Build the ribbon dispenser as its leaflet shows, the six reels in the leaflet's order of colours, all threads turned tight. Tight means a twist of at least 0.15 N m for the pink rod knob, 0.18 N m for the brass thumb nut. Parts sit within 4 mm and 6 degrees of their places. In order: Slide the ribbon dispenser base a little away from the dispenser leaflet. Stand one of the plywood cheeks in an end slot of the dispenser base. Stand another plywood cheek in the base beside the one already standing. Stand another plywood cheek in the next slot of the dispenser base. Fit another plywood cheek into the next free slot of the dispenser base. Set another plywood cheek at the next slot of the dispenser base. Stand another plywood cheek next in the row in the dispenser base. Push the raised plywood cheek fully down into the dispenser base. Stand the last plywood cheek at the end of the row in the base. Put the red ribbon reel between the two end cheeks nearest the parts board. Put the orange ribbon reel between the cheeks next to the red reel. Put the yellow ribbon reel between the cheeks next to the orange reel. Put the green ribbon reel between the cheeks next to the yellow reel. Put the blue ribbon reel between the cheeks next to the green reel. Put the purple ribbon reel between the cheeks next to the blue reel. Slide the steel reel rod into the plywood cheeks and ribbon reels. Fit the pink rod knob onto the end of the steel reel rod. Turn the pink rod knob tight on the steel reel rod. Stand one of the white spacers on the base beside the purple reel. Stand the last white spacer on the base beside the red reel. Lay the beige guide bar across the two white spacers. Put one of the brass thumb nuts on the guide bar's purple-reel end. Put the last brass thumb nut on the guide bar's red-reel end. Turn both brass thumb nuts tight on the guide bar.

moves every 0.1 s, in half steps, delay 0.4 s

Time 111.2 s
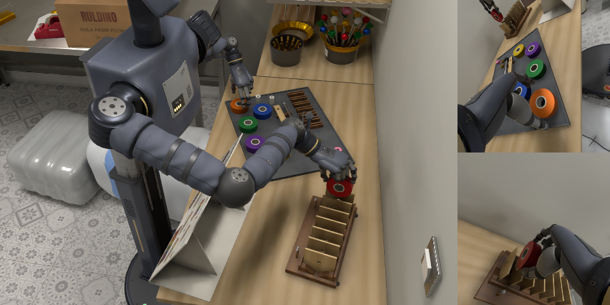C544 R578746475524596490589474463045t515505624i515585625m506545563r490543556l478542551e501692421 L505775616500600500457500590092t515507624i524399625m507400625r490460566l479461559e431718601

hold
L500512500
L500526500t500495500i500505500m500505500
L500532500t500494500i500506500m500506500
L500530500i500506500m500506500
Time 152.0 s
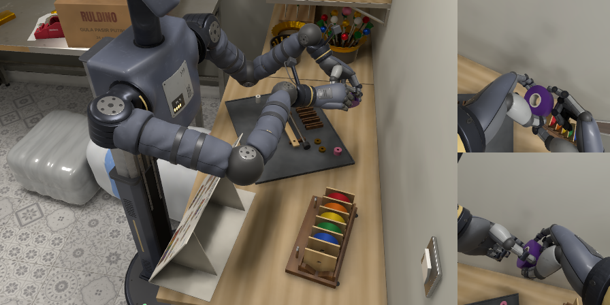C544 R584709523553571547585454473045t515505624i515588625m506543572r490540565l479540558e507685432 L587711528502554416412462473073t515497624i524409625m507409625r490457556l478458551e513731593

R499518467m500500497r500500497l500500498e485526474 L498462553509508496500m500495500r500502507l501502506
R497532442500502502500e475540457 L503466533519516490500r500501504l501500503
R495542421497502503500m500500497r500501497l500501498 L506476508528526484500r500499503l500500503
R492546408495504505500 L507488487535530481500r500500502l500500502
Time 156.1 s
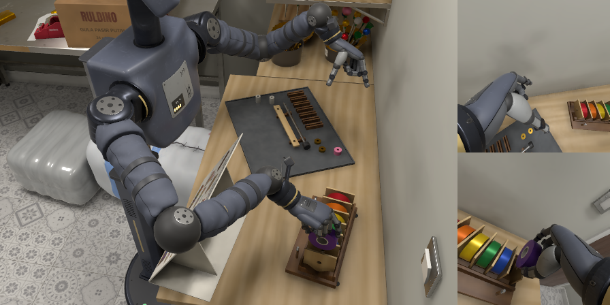C544 R558748429524597490589474462045t516506625i515587626m506545562r490543556l478541551e473682385 L589702534492587451400492501070t515512623i515396624m506457575r490460566l479461560e527712604

R500556500e500530510 L502580511533530481500t500488500i500507499
R498542500e504522511 L502588511535532479500t500487500i500509499
R498528500t501508500i501492500 L502592511537532480500t500488500i500510500
R500514500500498498500t501500500i500499500 L501592513537534480500t499500500i500503500
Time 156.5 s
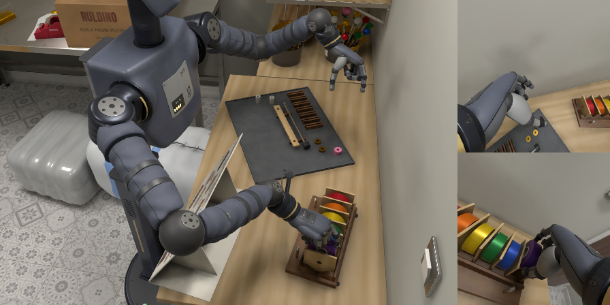C544 R559761429524597490589474463045t515506624i515587626m506545562r490543556l478541551e474688388 L590709535494591459400497509052t515500624i515410626m506457574r490460566l479461560e525712605

Rt500499500i500502500 L501592513537534480500t500496500i500505500m500500499r500500499l500500499
R500498500500500500500t500498500i500503500 L501592513537532480500t500499500m500499500r500500501l501500500
Rt500497500i500504500 L502592511537532480500i499505500r500500501
Rt500493500i500507500m500499503r500499502l500499501 L502594511535532479500t500496500r500500501
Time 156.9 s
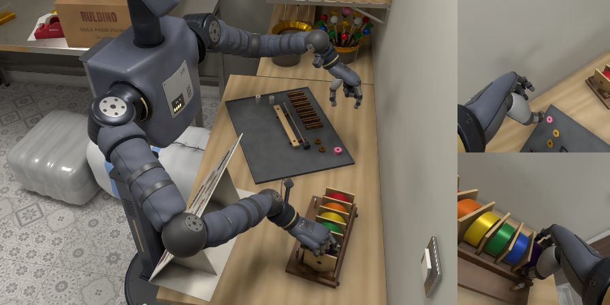C544 R559769429524597490589474463046t515506624i515587626m506545562r490543556l478541551e474693390 L590728538501599486406506533032t515485624i515419625m506457574r490460566l479461560e520713610

R500494500t500494500m500499506r500497503l501497503 L501596513535532479500t500495499i500505499m500500499r500500499l500500499
R498482500r500498506l500498505 L499596512535532479500t500498500i500502500m500501500r500500499l499500500
R498460500m500500506r500499504 L500592510531528482500t500497500i500505500
R500438500m500500506r500500503l500500502 L498586508521520488500t500501500i500499500m500500501
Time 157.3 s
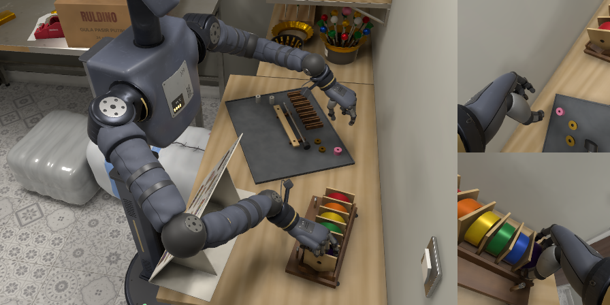C544 R559769429524597490589474463051t515502624i515591626m506545562r490543556l478541551e474693390 L591748542515598511418506556030t515484624i515423625m506456574r490460566l479461560e515713612

R505426503m500499505r500500502l501500502e503454486 L499570504512510492500i500499500l501500500
R515424507r500500502 L500552502t500501500
R528440514r500500502 L500534500500502498500
R540466523m500500501r500500502l500500502
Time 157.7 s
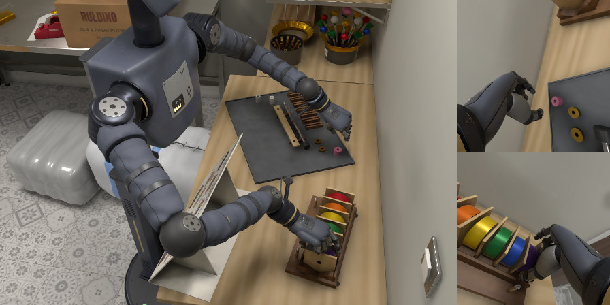C544 R559763429524597490589474463058t515497624i515596626m506544570r490540561l478539556e474692389 L592768545532590529432501574023t515480624i515427625m506457574r490460566l478461560e512716612

R542488524r500500502
R533500518r500500502l500500502
R520504511
hold
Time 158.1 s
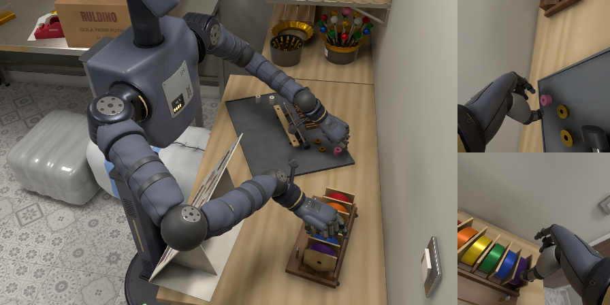C544 R563749431524597490589474463058t515497624i515596626m506543574r490540564l479539557e476683388 L592777545536588531435500576025t515481624i515425625m506457575r490460566l479461559e509721609

hold
hold
hold
L500514500
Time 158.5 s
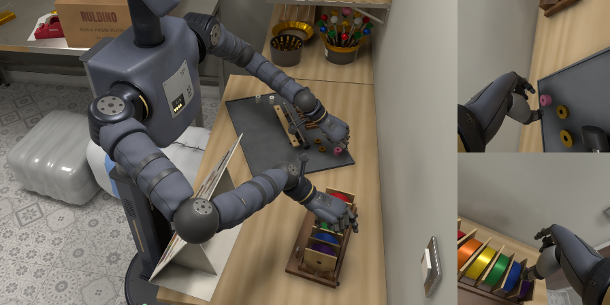C544 R569749434524597490589474463058t515497624i515596626m506543574r490540566l479539559e481684392 L593778545536588531435500576025t515481624i515425625m506457575r490460566l479461559e509721609

L500528500t500496500i500504500
L500534500t500495500i500505500
L500530500t500495500
L500518500t500496500i500505500
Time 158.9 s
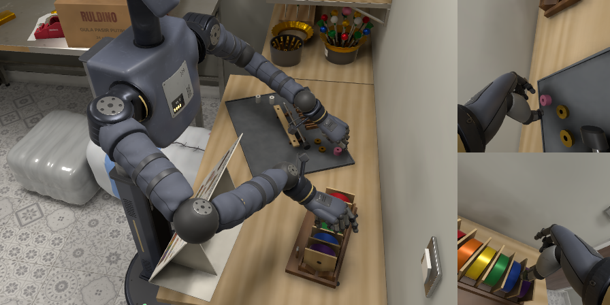C544 R569749434524597490589474463058t515497624i515596626m506543574r490540566l479539559e481684392 L592778545536588531435500576025t515481624i515425625m506457575r490460566l479461559e509721609

Lt500496500i500505500
Li500505500
Lt500496500i500505500
Lt500496500i500505500
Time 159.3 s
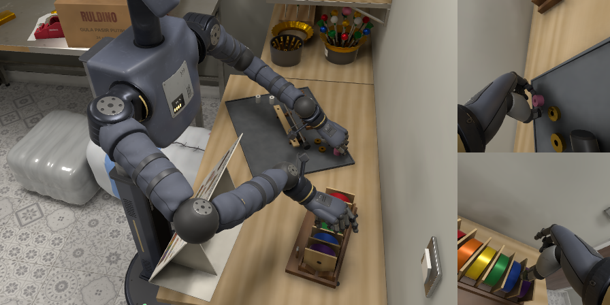C544 R569749434524597490589474463058t515497624i515596626m506543574r490540566l479539559e481684392 L592784545536588531435500576018t515476624i515429625m506457575r490460566l479461559e508723607

Lt499500500i500501500
Lt500495499i500506498m500500499l500500499
L500498500t501489497i502511496m500500497r500500497l500500498
R500500500 L500488500t502485496i502514496l501500497
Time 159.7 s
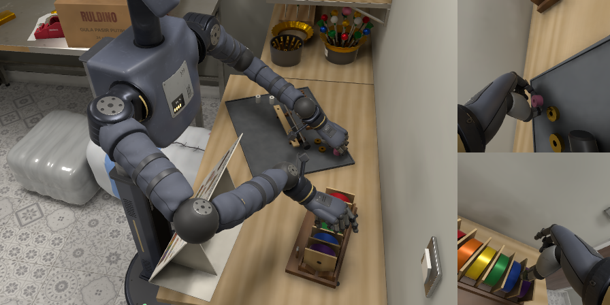C544 R569749434524597490589474463058t515497624i515596626m506543574r490540566l479539559e481684392 L593784545536588531435500576013t515473624i515434626m506457575r490460566l479461559e508724607

L500472500m500500497r500500497
L500448500t501485496m500500497r500500497l501499497
L500434500t501486496i502514496m500500497r500500497
L500442500m500500497r500500497l500500498
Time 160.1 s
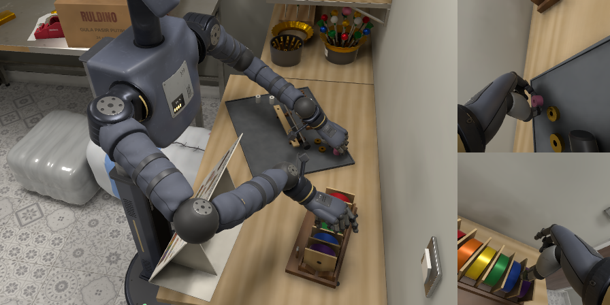C544 R569749434524597490589474463058t515497624i515596626m506543574r490540566l479539559e481684392 L593784545536588531435500576011t515473624i516436625m506456573r490460564l479461558e508724607

L498460500m500500497r500500497l500500498
L500480500
Lm500500497r500499498l500499498
hold
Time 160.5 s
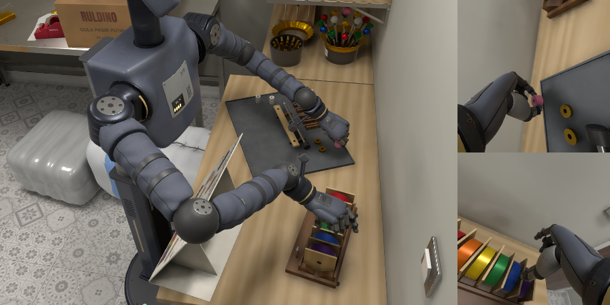C544 R569749434524597490589474463058t515497624i515596626m506543574r490540566l479539559e481684392 L593773545536588530435500576011t515472624i516436625m506456569r490460561l479460555e510720610

Lm500500497r499499498
L498500500 B499500499
Lm500499498r499499499l500499499 B490500489
B475501473
R492496498 L494496499500500500500 B462501459
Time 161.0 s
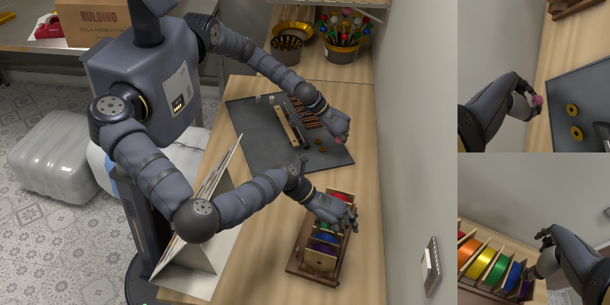C544 R569749434524597490589474463058t515497624i515596626m506543574r490540566l479539559e481684392 L593769545536588531435500576010t515472624i516436625m506456566r491459558l479460552e511717612

Lr500498499l500499499 B458502456
B463501462
B478500478
B494500498
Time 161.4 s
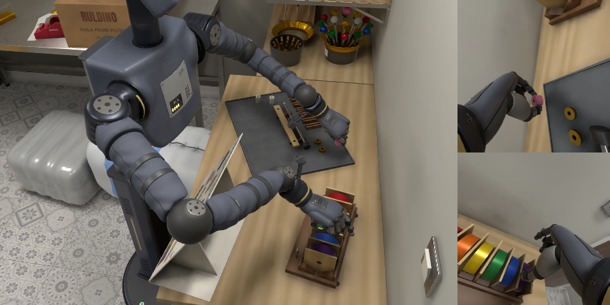C544 R564750431523597489588475460058t515497624i515596626m506543574r490540566l479539559e473684393 L591771541536588529438500578011t515472624i516436625m506455563r490459557l478459551e510717611

R520510498 L518512499 B502500510
B502500519
B500500527
R489492507 L489492505 B500500536
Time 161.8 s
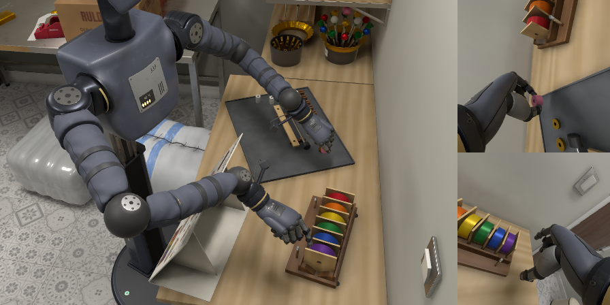C544 R537748426523596487583473451058t515497624i515596626m506543574r490540566l479539559e446684396 L577768532541588525447500585011t515472624i516436625m506455563r490457556l478458551e507718609

B500500545
B500500553
R508506500 L506504501 B500500560
B500500566
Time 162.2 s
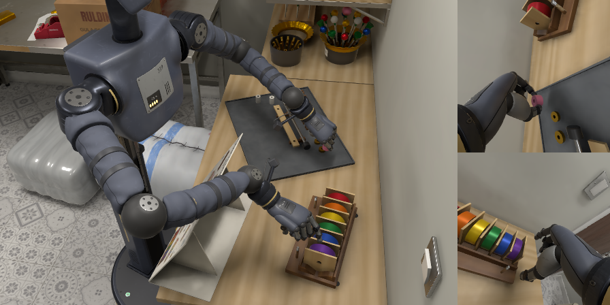C544 R546750431523597488585474455058t515497624i515596626m506543574r490540566l479539559e453684398 L579770539538588527442499582011t515471624i516436625m506455563r490457556l478458551e503717613

B500500571
R495496502 L495498502 B499500576
B499500579
R501500503 B500500582
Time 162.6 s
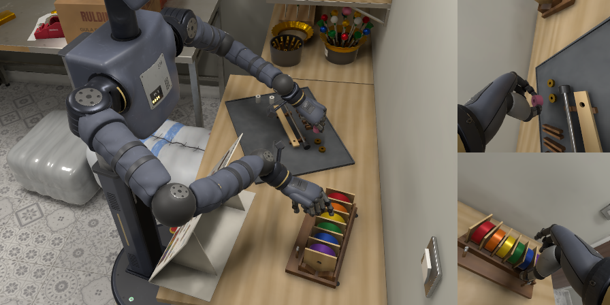C544 R557749451525597492591474468058t515497624i515596626m506543574r490540566l479539559e472684404 L574770564534588533431500572011t515471624i516436625m506455563r490457556l478458551e488717625

L500500500 B501500583
B500500583
B500500582
B500500581
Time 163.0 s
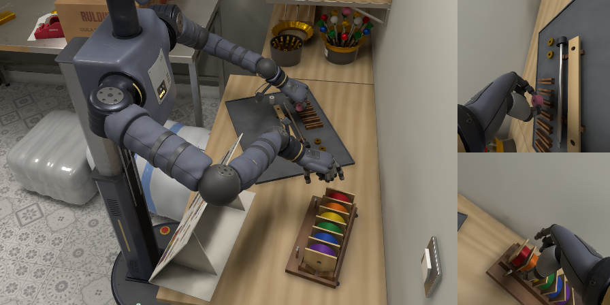C544 R569749483526597497596474489058t515497624i515596626m506543574r490540566l479539559e496684419 L560769597526588539417500555011t515471624i516436625m506455563r490457556l478458551e464717638

B500500578
B500500574
B500500568
R500500497 B500500563
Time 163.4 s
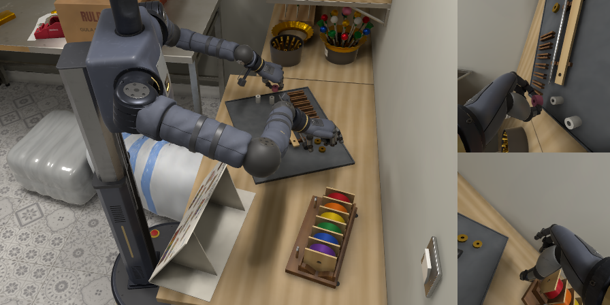C544 R574749521526597503596474513058t515497624i515596626m506543574r490540566l479539559e519684440 L538770629515588544406500533011t515471624i516436625m506455563r490457556l478458551e434717645

B500500556
L501500497 B500500548
R501500497 B500500540
B500500532
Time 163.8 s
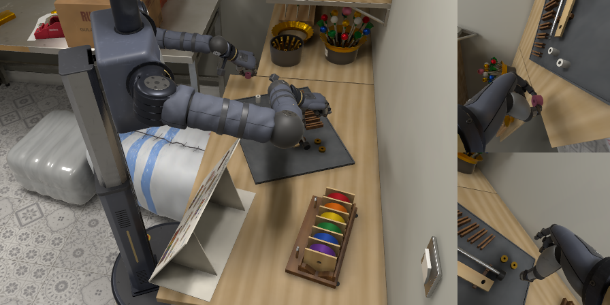C544 R570749555524597509591474534058t515497624i515596626m506543574r490540566l479539559e535684464 L512770652505588546401500512011t515471624i516436625m506455563r490457556l478458551e407717645

L502498499 B500500523
R501500497 B500500513
L504498498
R501498497
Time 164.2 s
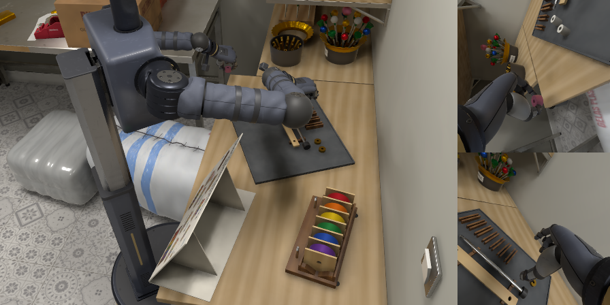C544 R564749576523597512585474547058t515497624i515596626m506543574r490540566l479539559e542684481 L491770664498588547400500497011t515471624i516436625m506455563r490457556l478458551e389717641

L501500497
hold
R500500500
Re502492504
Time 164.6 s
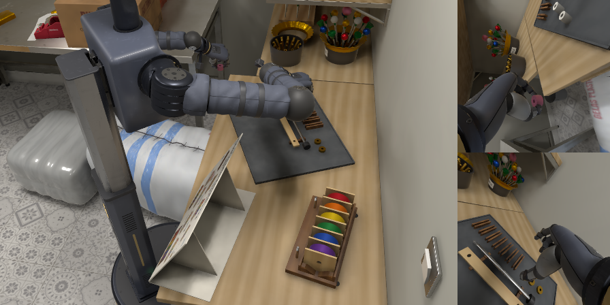C544 R561749583522597514582474551058t515497624i515596626m506543574r490540566l479539559e544684487 L485769667496588547400500492011t515471624i516436625m506455563r490457556l478458551e384717640

hold
hold
hold
hold
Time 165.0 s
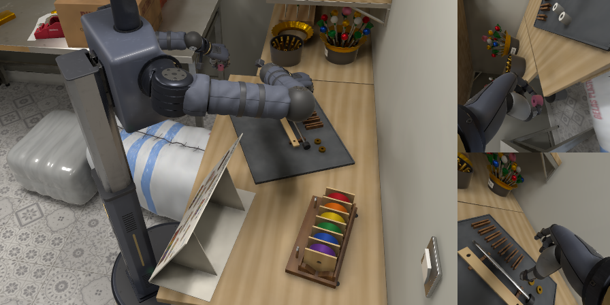C544 R561749582522597514582474550058t515497624i515596626m506543574r490540566l479539559e544684487 L485769667496588547400500492011t515471624i516436625m506455563r490457556l478458551e384717639

E490498
R500500500 E467495
E435490
E402485
E375481
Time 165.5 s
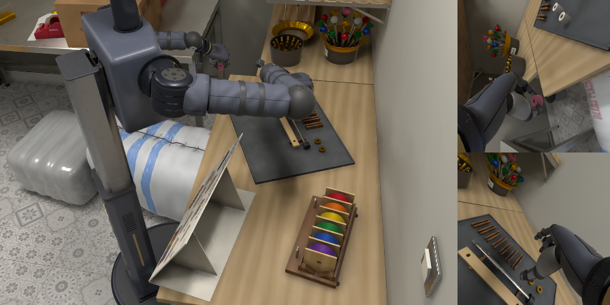C544 R562749582522597514582474550058t515497624i515596626m506543574r490540566l479539559e544683487 L485769666496588547400500492011t515471624i516436625m506455563r490457556l478458551e384717640

E357478
E350477
E355478
E371481
